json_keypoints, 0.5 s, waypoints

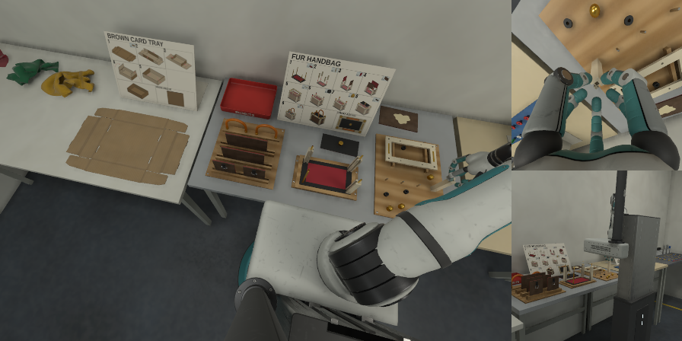R 482 -454 133, 0 1 -100, 100 3 0, 34, tips 0 -25 147, 23 -8 147, 14 20 147, -15 20 146, -24 -8 146. Base. Camera -1 198 938, 38 9 -92, 24 -97 0
{"arm": {"points": [481.7, -454.3, 253.0, 454.5, -454.3, 133.0, 508.5, -452.7, 133.0], "thumb": [0.0, -25.3, 146.8], "index": [23.4, -8.0, 146.6], "middle": [14.5, 20.0, 146.6], "ring": [-14.9, 20.0, 146.3], "little": [-23.5, -7.9, 146.4]}, "base": [0.0, 0.0, 0.000]}

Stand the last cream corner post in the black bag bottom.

{"arm": {"points": [482.0, -452.6, 223.2, 455.9, -454.1, 103.0, 510.2, -452.5, 103.5], "thumb": [0.0, -25.3, 146.9], "index": [24.3, -8.1, 146.2], "middle": [14.5, 19.8, 146.6], "ring": [-15.0, 20.6, 146.0], "little": [-23.4, -8.0, 146.4]}}
